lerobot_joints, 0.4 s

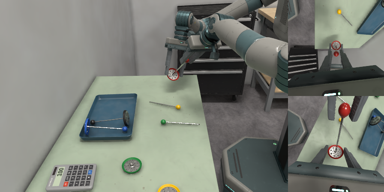R joints 56 7 -60 98 -127 94 -41, 595 110 100, 16 31 -93, 89 36 28, 66. L joints 67 66 -73 137 -117 54 -168, 532 181 199, 45 -52 -72, 84 51 16, 33. Torso joints 777. Camera 508 1147 609, 20 -83 -52, -98 -19 -7
{"right_j1.pos": 56.4, "right_j2.pos": 7.3, "right_j3.pos": -60.4, "right_j4.pos": 97.9, "right_j5.pos": -127.4, "right_j6.pos": 94.4, "right_j7.pos": -41.2, "right_grip.pos": 52, "left_j1.pos": 66.6, "left_j2.pos": 65.6, "left_j3.pos": -72.5, "left_j4.pos": 136.8, "left_j5.pos": -116.9, "left_j6.pos": 53.6, "left_j7.pos": -167.8, "left_grip.pos": 26, "t1.pos": 776.6}

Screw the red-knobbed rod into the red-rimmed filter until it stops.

{"right_j1.pos": 56.4, "right_j2.pos": 7.3, "right_j3.pos": -60.4, "right_j4.pos": 97.9, "right_j5.pos": -127.4, "right_j6.pos": 94.4, "right_j7.pos": -41.2, "right_grip.pos": 44, "left_j1.pos": 64.3, "left_j2.pos": 65.2, "left_j3.pos": -69.6, "left_j4.pos": 136.7, "left_j5.pos": -116.5, "left_j6.pos": 54.9, "left_j7.pos": -148.0, "left_grip.pos": 26, "t1.pos": 776.6}
